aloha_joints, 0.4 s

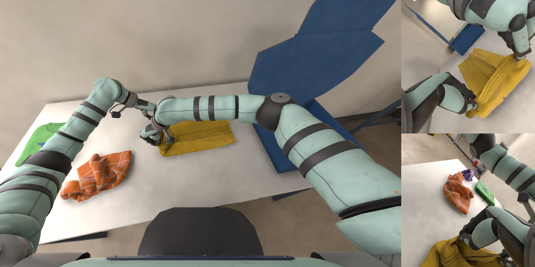R joints 89 12 -81 77 101 -51 3, 415 190 94, 0 0 -100, 0 100 0, 0, tips 12 31 103, 17 36 103, 3 38 106. L joints 47 44 -23 80 115 -94 -26, 545 213 94, 1 -7 -100, -21 97 -7, 0, tips 12 -29 105, 19 -41 105, 3 -41 105. Torso joints 248. Base. Head 0 48. Camera 134 3 563, 57 0 -82, 0 -100 0
[0.815, 0.768, -0.407, 1.389, 2.007, -1.639, -0.458, 0.00, 0.012, -0.029, 0.105, 0.019, -0.041, 0.105, 0.003, -0.041, 0.105, 1.545, 0.215, -1.422, 1.350, 1.770, -0.884, 0.058, 0.00, 0.012, 0.031, 0.103, 0.017, 0.036, 0.103, 0.003, 0.038, 0.106, 0.248, 0.000, 0.000, 0.000, -0.001, 0.836]

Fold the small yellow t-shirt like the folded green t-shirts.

[0.930, 0.746, -0.461, 1.425, 2.009, -1.650, -0.314, 0.00, 0.018, -0.067, 0.084, 0.013, -0.016, 0.090, 0.005, -0.030, 0.098, 1.582, 0.383, -1.381, 1.518, 1.841, -0.945, 0.088, 0.00, 0.017, 0.061, 0.086, 0.014, 0.016, 0.090, 0.005, 0.026, 0.098, 0.248, 0.000, 0.000, 0.000, 0.000, 0.836]
